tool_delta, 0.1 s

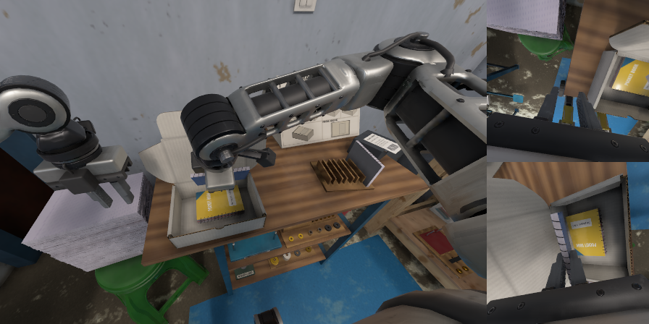R -57 281 271, -10 87 48, 16 50 -85, 10. L -272 295 207, 0 100 0, 97 0 24, 33. Base. Head -15 42. Camera 1287, 0 67 74, 100 0 0

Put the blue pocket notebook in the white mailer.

R485513529517498495490 L500500500 B500500500
